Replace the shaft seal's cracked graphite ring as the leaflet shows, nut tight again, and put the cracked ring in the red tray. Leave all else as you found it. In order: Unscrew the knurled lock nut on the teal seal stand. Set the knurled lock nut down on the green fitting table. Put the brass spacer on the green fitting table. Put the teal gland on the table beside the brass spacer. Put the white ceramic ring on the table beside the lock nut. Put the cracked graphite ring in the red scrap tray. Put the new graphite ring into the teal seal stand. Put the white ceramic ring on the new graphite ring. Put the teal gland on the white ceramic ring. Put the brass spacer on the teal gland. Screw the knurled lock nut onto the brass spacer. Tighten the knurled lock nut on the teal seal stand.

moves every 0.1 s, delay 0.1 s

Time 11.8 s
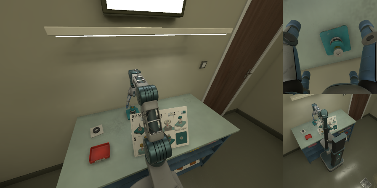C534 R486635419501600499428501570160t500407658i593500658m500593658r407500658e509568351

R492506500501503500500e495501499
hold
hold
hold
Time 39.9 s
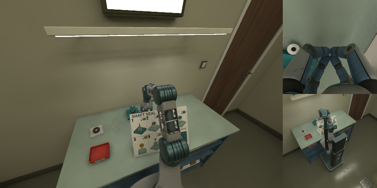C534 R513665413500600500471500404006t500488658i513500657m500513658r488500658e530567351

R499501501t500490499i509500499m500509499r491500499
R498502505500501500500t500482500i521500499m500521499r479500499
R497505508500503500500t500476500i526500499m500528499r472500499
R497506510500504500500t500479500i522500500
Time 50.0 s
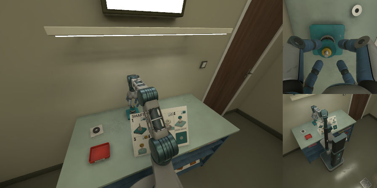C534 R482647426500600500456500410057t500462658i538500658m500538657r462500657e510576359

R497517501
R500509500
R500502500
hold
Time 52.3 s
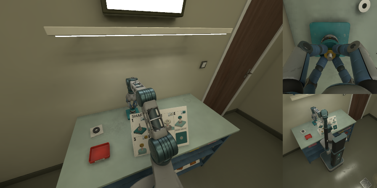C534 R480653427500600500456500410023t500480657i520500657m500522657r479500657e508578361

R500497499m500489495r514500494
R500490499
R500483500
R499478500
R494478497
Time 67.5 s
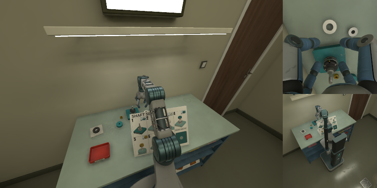C534 R500649431500600501441501419068t500457657i544500657m500544657r457500657e519575361

R455502491
R463511493
R479518496
R493523499
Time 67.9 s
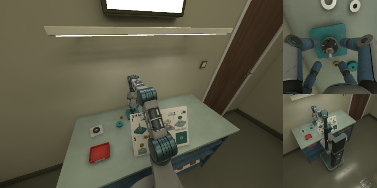C534 R482649427500600500441500419068t500457657i543500657m500544657r457500657e508577360

R500526500
R501525500
R500522500
R500519500
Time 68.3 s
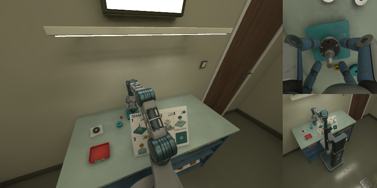C534 R480659427500600500441500419068t500457657i543500657m500544657r457500657e507579362

R500511500
hold
hold
R501500500t500505500i496500500m500496500r504500500
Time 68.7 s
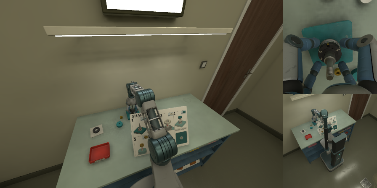C534 R480664427500600500441500419068t500457657i543500657m500544657r457500657e507580363

hold
Rt500505500i496500500m500496500r504500500
Rt500505500i496500500m500496500r504500500
Rt500505500i496500500m500496500r504500500
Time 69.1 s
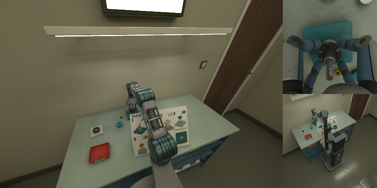C534 R480664427500600500441500419060t500461657i540500657m500540657r460500657e507580363

Rt500505500i496500500m500496500r504500500
Rt500499500i496500501m500496501r504500501
Ri496500500m500501500r499500500
Rt500505498i496500498m500495498r504500498
Rt500510497i490500496m500489496r511500496
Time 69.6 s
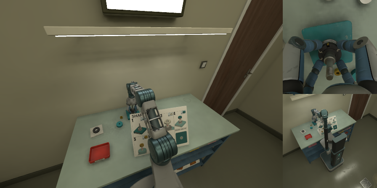C534 R480664427500600500441500419054t500464657i535500658m500537657r463500657e507580363

R500498500t500512496i485500494m500484494r516500494
R500488500m500485495r515500495
R499477500
R499470500
R500467500
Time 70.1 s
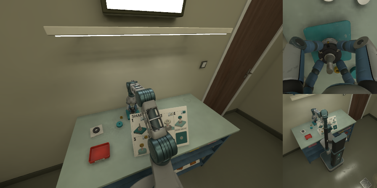C534 R480660427500600500441500419051t500466657i534500657m500536657r465500657e507579362

R500466500
R498467497
R492475484
R484484470500499500500
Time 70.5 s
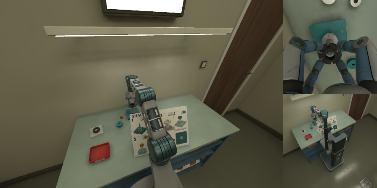C534 R479646427500600501441500419051t500466657i534500657m500536657r465500657e507577360

R478491460500498500500
R476495456499497500500
R475498454499497500500
R474500454499497500500e500485474
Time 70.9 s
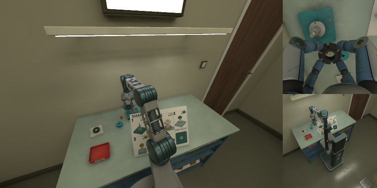C534 R471641411500600501443501418051t500466657i534500657m500536657r465500657e507567348

R474500454499497500500
R475501454499497500500
R475501454500497500500
R474502454500497500500
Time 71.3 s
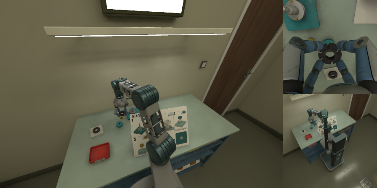C534 R461641392500600501447500415051t500466657i534500657m500536657r465500657e506562337

R475502454499497500500
R475503455499497500500
R475505455499497500500
R475506454499497500500
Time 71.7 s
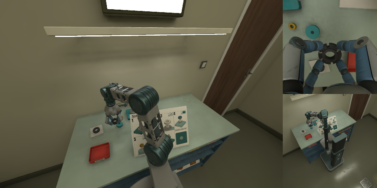C534 R450642372500600501450501413051t500466657i534500657m500536657r465500657e504558328

R475507454499497500500
R475509455500497500500
R475512456500497500500
R476516457500497500500
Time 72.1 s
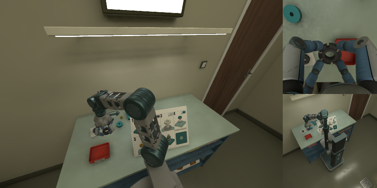C534 R439646353500600501454501411051t500466657i534500657m500536657r465500657e500557321

R479522461499497500500i486501495m501485495r514501495
R482526467499497500500i486501495m501485495r514501495
R488525478i486501495m501485495r515501495
R494521489500498501500i486501495m501485495r515501495
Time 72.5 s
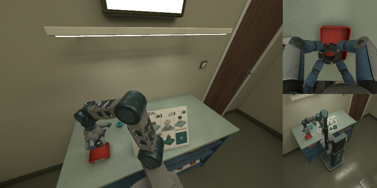C534 R430655336501600500458500409051t500466657i534500657m500536657r465500657e492558317

R499512497500499501500i486501495m501485495r514501495
Ri486501495m501485495r514501495
R500500500i486501495m501485495r514501495
Ri487501495m501485495r514501495
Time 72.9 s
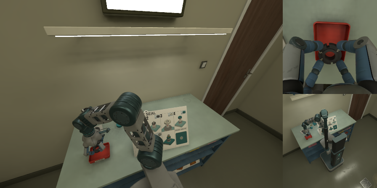C534 R429661333500600500459500409051t500466657i534500657m500536657r465500657e489559317

Ri487502495m501485495r514502495
R501508500500501500500i487502496m501485495r514502495
R503522499500504500500i487502496m501485495r514502495
R504530499500505500500i487502496m501485495r515502495
R502527500i486502495m501485495r514502495
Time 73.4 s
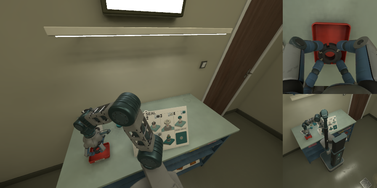C534 R429665333500600500457500410051t500466657i534500657m500536657r465500657e487560317

R500520500i486502495m501485495r514502495
R500517500i487502495m501485495r514502495
R501513500i487502496m501485495r514502496
Ri487502496m501485495r514502496
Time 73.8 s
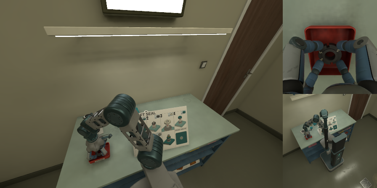C534 R429675333500600500455500411051t500466657i534500657m500536657r465500657e482563319

Ri487502495m501485495r514502495
Ri487502496m501485495r515502495
Ri487502496m501485495r515502495
Rt500508498i490502497m501489497r511502497
Rt500503499i497501499m500496499r504501499
R500500500t500499500i501500500m500501500r499500500
Rt500497500i503500500m500503500r497500500
R500497500t500496500i504500500m500504500r496500500
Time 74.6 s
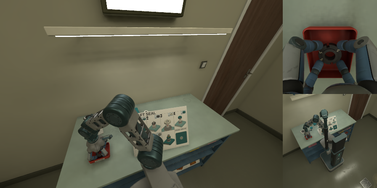C534 R430676333500600500455500411053t500465657i536500657m500537657r463500657e482563319

R500485500
R498473503t500497500i503500500m500501500
R491473516t500497500i502500500m500501500
R483481531i502500500r499500500
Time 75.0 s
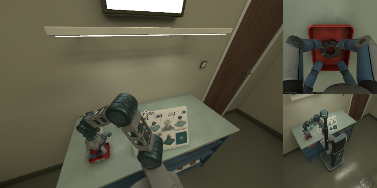C534 R429669334499600500455500411061t500461657i539500657m500540657r460500657e485561318

R476490543
R474495548
R474498550
R473500550
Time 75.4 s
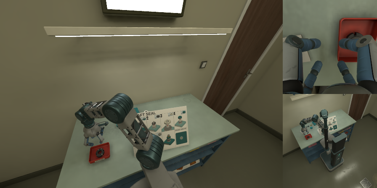C534 R419664352500600500455500411063t500459657i541500657m500541657r459500657e479565324

R473501549
R474501546
R480503537
R486504526
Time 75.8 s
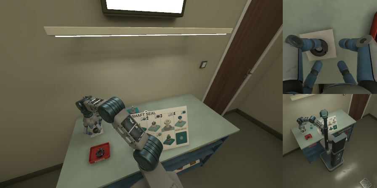C534 R408665372500600499455500411063t500459657i541500657m500541657r459500657e468577335

R493503513
R497501504
hold
hold
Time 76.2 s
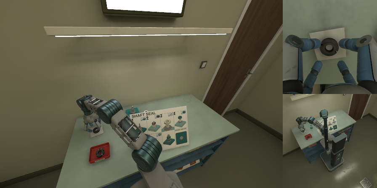C534 R405666377500600500455500411063t500459657i541500657m500541657r459500657e464583338

hold
R500509501500509500500t500497500i503500500m500503500r497500500
R499518502500518500500
R499523501500514500500m500502500
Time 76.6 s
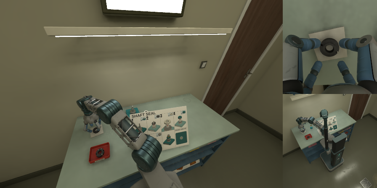C534 R405668377500600500447500415066t500458657i542500657m500542657r458500657e463584338

R500521500
R501512500
R500504500500500500500
hold
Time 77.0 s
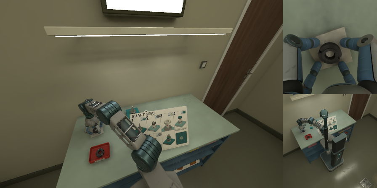C534 R405675377500600500440500420068t500456657i544500657m500543657r456500657e462586339

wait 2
Rt500504500i496500500m500496500r504500500
hold
Rt500504500i496500500m500496500r504500500
Rt500504500i496500500m500496500r504500500
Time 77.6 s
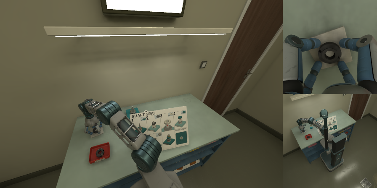C534 R405675377500600500440500420063t500459657i541500657m500541657r459500657e461586339

Rt500504500i496500500m500496500r504500500
Rt500504500i496500500m500496500r504500500
Rt500504500i496500500m500496500r504500500
Rt500499500i496500500m500496500r504500500
Rt500501500i499500500m500499500r501500500
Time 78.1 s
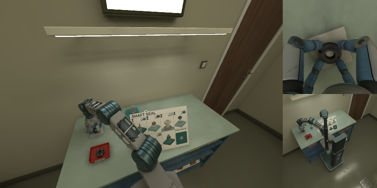C534 R405675377500600500440500420053t500463657i536500658m500536658r464500658e461586339

Rt500504499i494500498m500494498r506500498
Rt500509497i488500496m500488496r511500496
Rt500510496i485500494m500484494r515500494
R501494500i485500495
R501484500t500509497r514500495
R503472502500502500500
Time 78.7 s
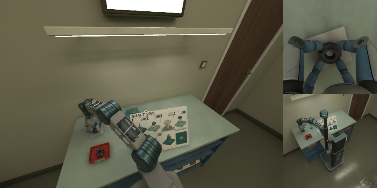C534 R405673377500600500440500420050t500466656i535500657m500535657r466500657e462586339

R506464504500505500500
R514461509500509500500
R524462516500512500500
R532468521499515500500
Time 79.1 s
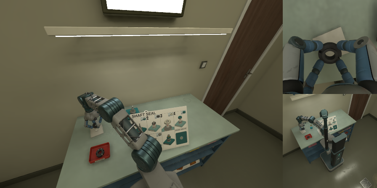C534 R409658380500600501433500426050t500466656i535500657m500535657r466500657e466580338

R537474524499516499500
R540480526500516499500
R541484527500516500500
R542488528500515500500
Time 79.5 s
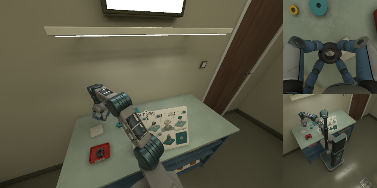C534 R425648391500600501417500444050t500466656i535500657m500535657r466500657e476574341

R543490528500515500500
R542492527500516500500
R543493528500516499500
R544496529499516499500
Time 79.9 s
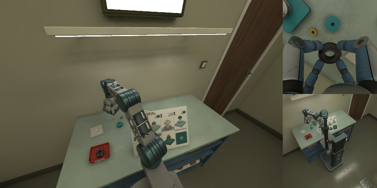C534 R443644403500600501407500464050t500466656i535500657m500535657r466500657e486571345

R543497528499515500500
R543497528500515500500
R543498528501516500500
R542499528500515500500
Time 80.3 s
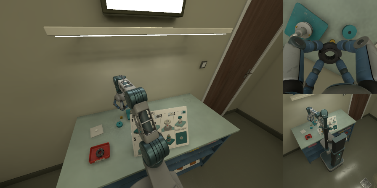C534 R461643415500600500401500486050t500466656i535500657m500535657r466500657e495572351

R542500527500515500500
R536502523500513500500
R526503517501510499500
R514504510501506499500
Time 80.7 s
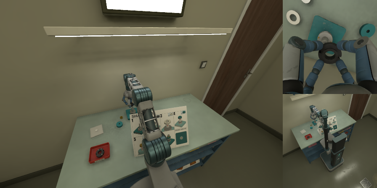C534 R477643425500600500400500507050t500466656i535500657m500535657r466500657e502575357

R506502504
hold
R500499500500500500500
hold
hold
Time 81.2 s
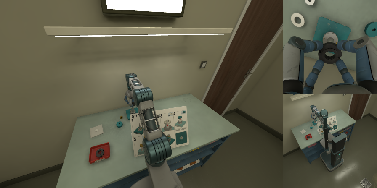C534 R480644427500600500401500511050t500466656i535500657m500535657r466500657e504576359

R500503500
R500506500
R500513500
R500520500
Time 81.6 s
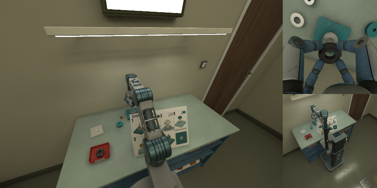C534 R480645427500600500401500511050t500466656i535500657m500535657r466500657e504576359

R500524499
R500524500
R500524500
R500524500
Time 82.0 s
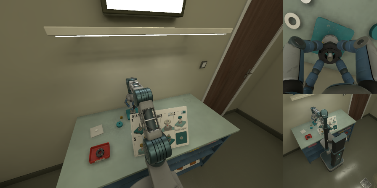C534 R480654427501600500401501511050t500466656i535500657m500535657r466500657e504577360

R500522500
R500519500
R500511500
R500504500
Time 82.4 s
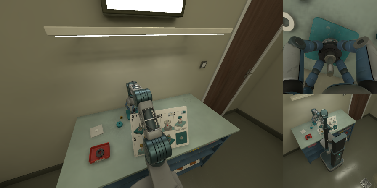C534 R480664427501600500401500511050t500466656i535500657m500535657r466500657e503579362

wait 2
Rt500504499i493500498m500492498r507500498
R500500500t500501500i499500500m500501500r499500500
Rt500498500i502500500m500502500r498500500
R500499500t500496500i504500500m500504500r496500500
R500492500t500493500i506500500m500506500r494500500
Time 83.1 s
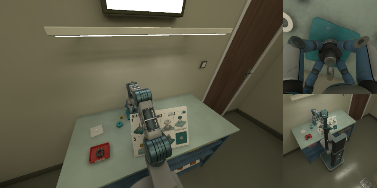C534 R480665427500600500401500511054t500464657i537500657m500537657r464500657e503580362

R500483500i506500500m500506500r494500500
R500477500
R500475500
R500474500
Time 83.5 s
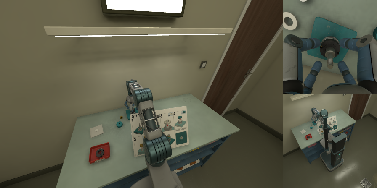C534 R480657427500600500401500511066t500457657i543500657m500543657r458500657e503578361

R503474500
R516476502
R532480505
R546491508
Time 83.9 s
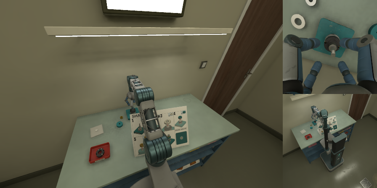C534 R484647428501600501401500510067t500457657i543500657m500543657r457500657e505576359

R552504510
R551517509
R546528508
R536538506
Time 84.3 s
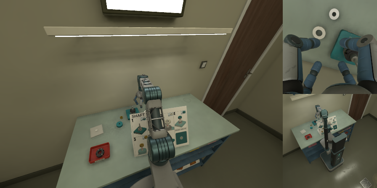C534 R505650432500600500401500510067t500457657i543500657m500543657r457500657e516575361

R524544504
R513540502
R505529501
R501515500
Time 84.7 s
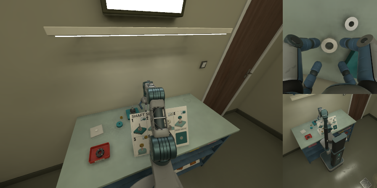C534 R514667433500600500401500510067t500457657i543500657m500543657r457500657e522579365

hold
hold
R500499500
hold
R500504500t500501500i498500500m500498500r502500500
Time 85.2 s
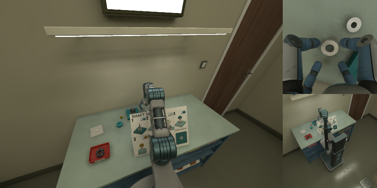C534 R514669433500600500401500510067t500457657i543500657m500543657r457500657e522579366

R501512500t500504500i492500499m500492499r507500499
R501518500t500501500i498500500m500498500r502500500
R500518501500500501500t500505499i492500498m500492498r507500498
R500514500t500499501i502500501m500502501r498500501
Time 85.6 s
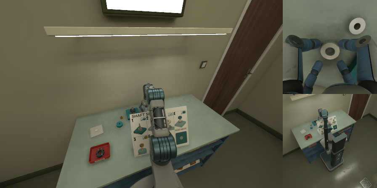C534 R515675433500600500401500510060t500460657i539500657m500539657r461500657e522581367

Rt500499501
Rm500504501
hold
hold
Rt500505500i495500500m500495500r505500500
